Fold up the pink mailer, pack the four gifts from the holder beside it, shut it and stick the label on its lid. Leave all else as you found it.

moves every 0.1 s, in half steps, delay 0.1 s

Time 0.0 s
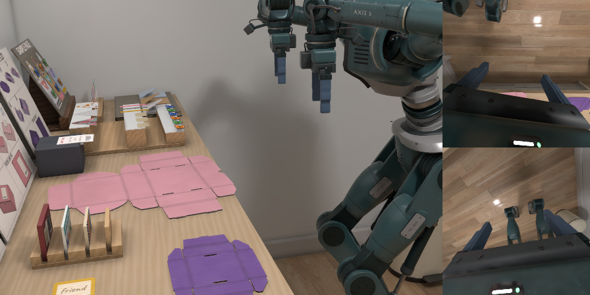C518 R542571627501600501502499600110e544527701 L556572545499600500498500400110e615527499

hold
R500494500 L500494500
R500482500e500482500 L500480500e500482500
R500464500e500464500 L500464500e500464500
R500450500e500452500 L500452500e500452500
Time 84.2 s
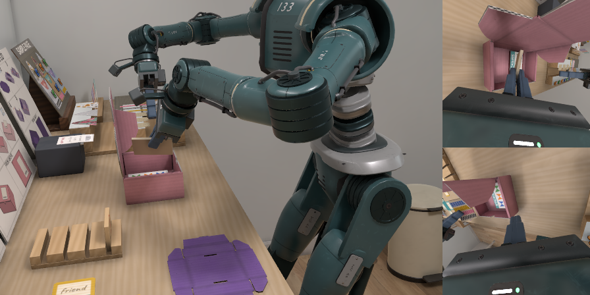C518 R456584581510587451483550585000e490537671 L460583528450572548491441580005e524548436

L492502525
L498500499
hold
L498502501
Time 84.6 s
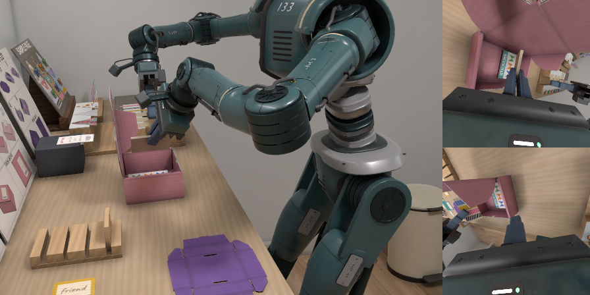C518 R456583581510587451482550585000e490538671 L459583531447571547485438577005e521550439

L492526519
L484554539
L480568550e466544544
L478566550e470542543
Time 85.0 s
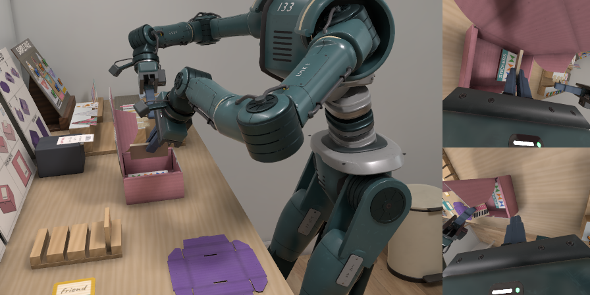C518 R456584581510587451483550585000e490538671 L457590537447571547485438577005e518554442

L484550537e478532537
L490534526500498500525
L496518513
hold
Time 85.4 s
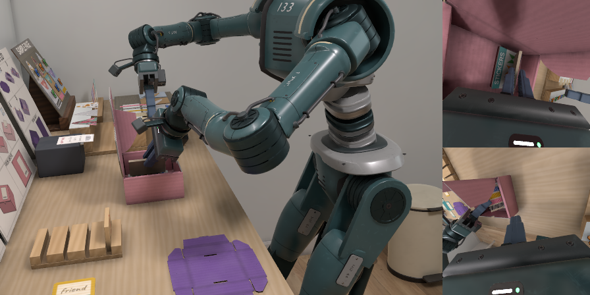C518 R456583581510587451483550585000e490538671 L454600544447571546484438577014e513561450

hold
hold
hold
hold
L497502491494500500500
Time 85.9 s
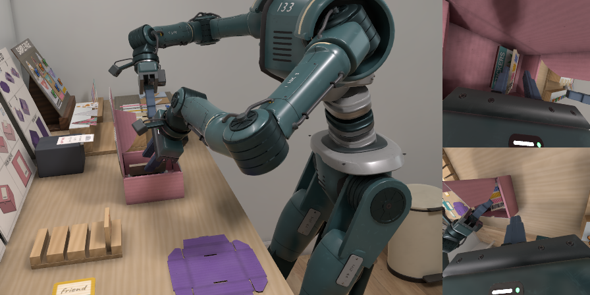C518 R456584581510587451483550585000e490538671 L454600544447571546484438577030e513562450

L493506481484500497500
L496508472475500494500
L503504470468504494496
L515468465470522501500
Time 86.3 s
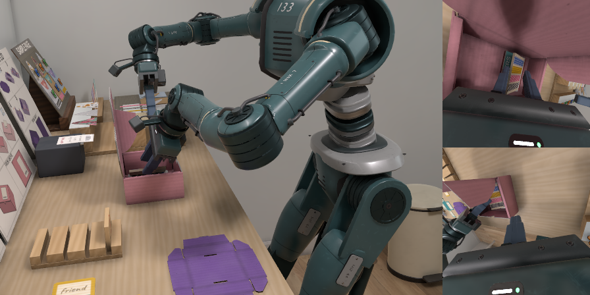C518 R456584581510587451483550585000e490538671 L453601540449578536483449584029e511560451

L526424462477546508500
L531418438483558509500e542416431
L533438414483562509500
L528462396484562510500
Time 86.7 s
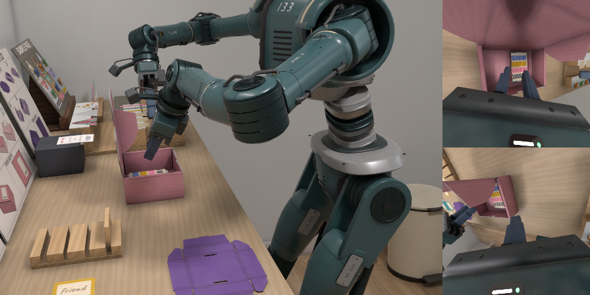C518 R456583581510586451483550585000e490538671 L459588529456582538514464592026e513547443

L526476387484564512500
L519484382484562512500
L513488383484562512500
L493502385484564512500
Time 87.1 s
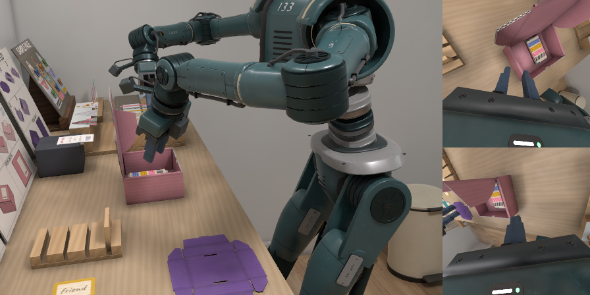C518 R456584581510587451483550585000e490538671 L464583506468584545555478580026e533537430

L471518391482564511500
L449530399482564511500
L437538405482564511500
L432540406482564511500
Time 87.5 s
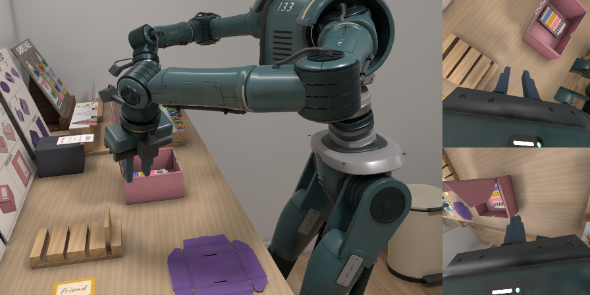C518 R456584581510587451483550585000e490537671 L457587483482587546586491550026e537537428

L435538411482560511500
L457526441488540507500
hold
L497502497
